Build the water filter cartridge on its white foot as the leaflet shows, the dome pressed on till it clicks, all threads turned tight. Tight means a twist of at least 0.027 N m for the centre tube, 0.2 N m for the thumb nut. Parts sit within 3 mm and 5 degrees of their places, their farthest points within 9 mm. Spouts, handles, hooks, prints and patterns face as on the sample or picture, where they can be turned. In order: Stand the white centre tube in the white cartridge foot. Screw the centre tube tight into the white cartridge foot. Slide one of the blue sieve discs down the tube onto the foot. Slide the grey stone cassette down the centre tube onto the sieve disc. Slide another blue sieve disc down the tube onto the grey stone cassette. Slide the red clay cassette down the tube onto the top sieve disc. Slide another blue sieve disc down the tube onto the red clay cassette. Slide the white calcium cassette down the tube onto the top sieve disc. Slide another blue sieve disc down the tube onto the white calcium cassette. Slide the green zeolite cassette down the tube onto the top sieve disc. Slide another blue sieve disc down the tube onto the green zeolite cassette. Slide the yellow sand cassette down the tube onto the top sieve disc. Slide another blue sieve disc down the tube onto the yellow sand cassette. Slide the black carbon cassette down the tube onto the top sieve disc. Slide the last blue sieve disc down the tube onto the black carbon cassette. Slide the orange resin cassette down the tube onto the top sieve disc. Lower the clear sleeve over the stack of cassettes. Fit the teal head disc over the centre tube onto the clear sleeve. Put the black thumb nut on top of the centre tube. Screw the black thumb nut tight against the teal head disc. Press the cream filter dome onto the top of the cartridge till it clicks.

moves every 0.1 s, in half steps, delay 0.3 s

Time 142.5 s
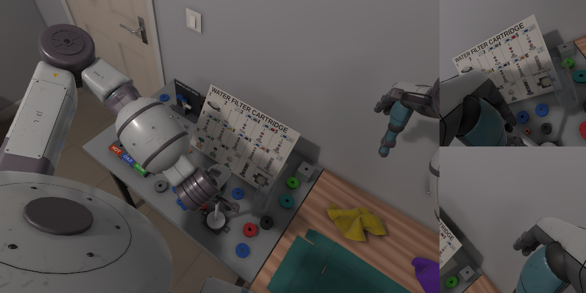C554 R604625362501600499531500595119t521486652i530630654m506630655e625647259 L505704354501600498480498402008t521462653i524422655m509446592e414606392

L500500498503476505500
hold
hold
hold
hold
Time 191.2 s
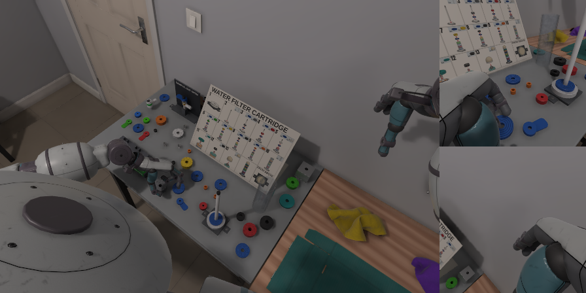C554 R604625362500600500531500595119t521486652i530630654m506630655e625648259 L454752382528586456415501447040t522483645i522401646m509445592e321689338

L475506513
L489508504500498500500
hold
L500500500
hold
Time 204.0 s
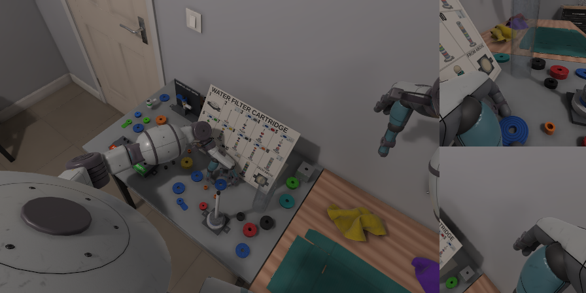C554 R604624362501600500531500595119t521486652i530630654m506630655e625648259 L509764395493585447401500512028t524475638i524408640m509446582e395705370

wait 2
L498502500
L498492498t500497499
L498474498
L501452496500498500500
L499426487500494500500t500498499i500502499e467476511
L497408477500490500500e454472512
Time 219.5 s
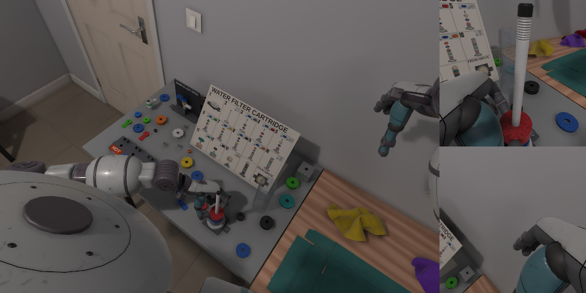C554 R604624362500600500531500595119t521486652i530630654m506630655e625648259 L504748355529584454416499446028t525475634i525410636m509444578e351701357

L500508500
hold
L500500500
hold
Lt499497499i500504499
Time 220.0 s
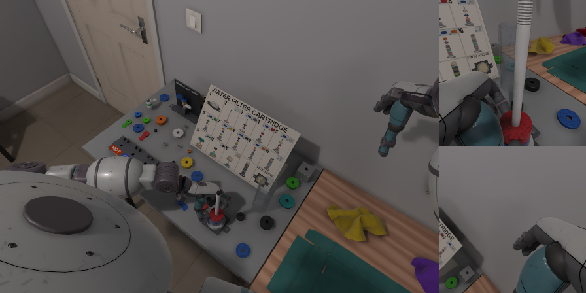C554 R604624362500600500531500595119t521486652i530630654m506630655e625648259 L504750355529584454416499446028t525475634i525410636m509444578e351701357

Lt500499500i500501500
L500498500t500501500i500499500
L500496500
L500494502t500501500i500499500
L497490505t500502500i500499500
L494484509t500504503i499496502m500500501
L493460513500502500500t497506508i498493507m500501506
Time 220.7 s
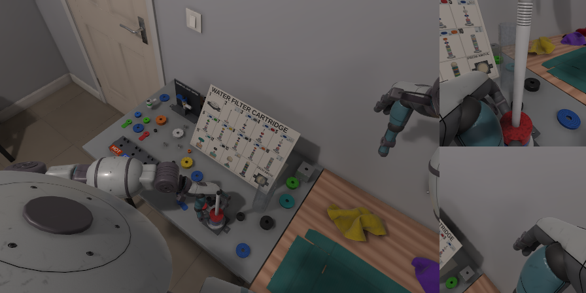C554 R604625362500600500531500595119t521486652i530630654m506630655e625648259 L504750355529584454416499446029t525475634i525409636m509444578e351701357

L494436511i498495507m500501507
L498412508500504502500t496502505i499497505m500500507
L504400501500506502500t499500502m500500507
L507394495500508500500t500500501m500500506e512456537
L510396490500506500500m500501506e516456538
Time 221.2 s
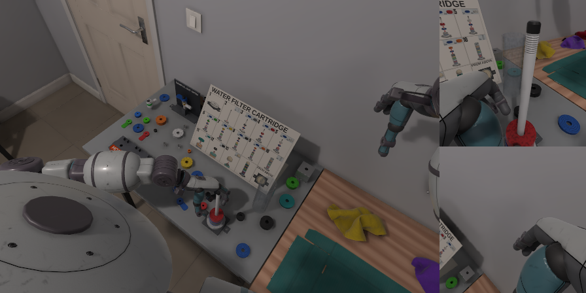C554 R604624362500600500531500595119t521486652i530630654m506630655e625648259 L503741357529584454416500446038t523481641i523402642m509445583e350697359

L515396487500506500500t501500500
L521400478500506500500
L534414465
L546436449502502502500
L559480437503498503500
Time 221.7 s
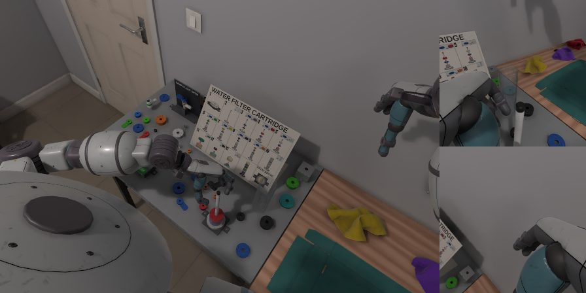C554 R604624362500600500531500595119t521486652i530630654m506630655e625648259 L505714356526585454413499451038t522482643i523402644m509445592e354687368

L562522432507494504500
L553558436507492504500e569552495
L541576445506492501500e549558482
L528590455504492501500e530564468
L519598461504490501500e517570459
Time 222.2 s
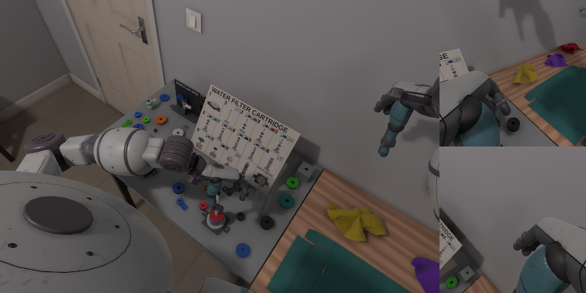C554 R604625362501600499531500595119t521486652i530630654m506630655e625648259 L517703342524586456413499450037t522481643i523402644m509446593e372689376

L516598467504490501500e506566452
L512602466502492500500e501566449
L511602470500492500500e496560446
L508602473500492500500e491556447
L505590479500494498500e490546453
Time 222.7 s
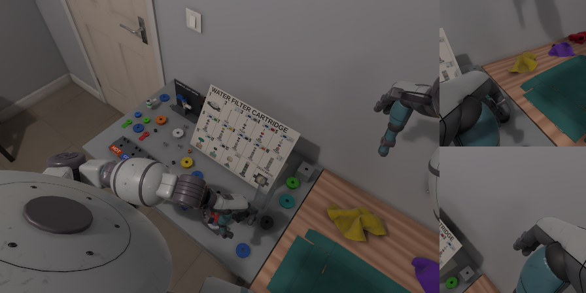C554 R604625362501600499531500595119t521486652i530630654m506630655e625648259 L525727331526588461418499443037t522481643i523402644m509446593e380705367

L501580484500496498500e491538459
L502556492e492524472
L501534496
L500516500
hold
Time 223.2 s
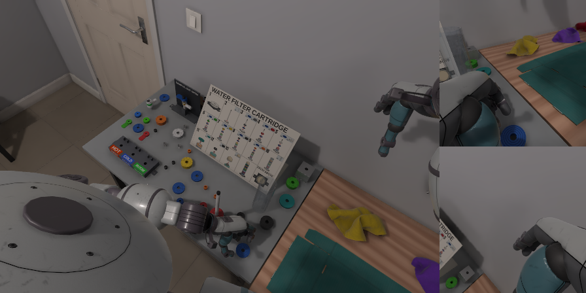C554 R604625362500600499531500595119t521486652i530630654m506630655e625648259 L527752324528588463421500439037t522481643i523402644m509446593e378718355

L500500500
hold
L502500500t500499497i500502497
L507502506t500499500i500502500
L514506511t500496499i500505499m500500497
L516520512t501499499i500501500m499500500
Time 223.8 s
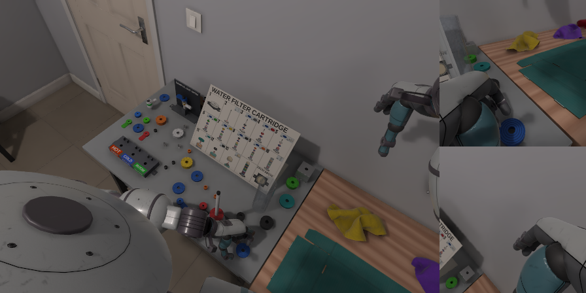C554 R604625362500600500531500595119t521486652i530630654m506630655e625648259 L527756324529588463421500439037t522481643i523402644m509446593e377720353

L514532509t500498499i500502499m500500499
L507534506t501497499i501503499m500500496
L502530502m500500496
L498522500m500500496
L498514500t500503500i499496500m500500504
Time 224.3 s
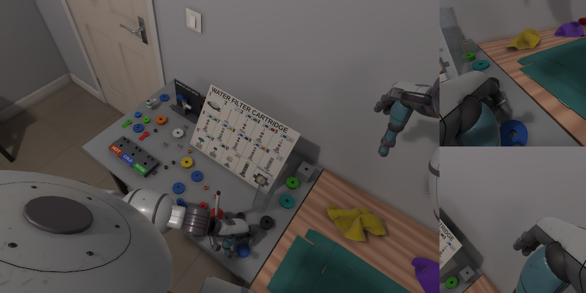C554 R604625362500600499531500595119t521486652i530630654m506630655e625648259 L530761326528588463421500439033t523478641i523406642m509446592e380721352

Lt499504499i499496498m500500505e502500502
Li499495498
L500508502t498505499
L500506502t498505500i499496500
Lt498501496i500500497
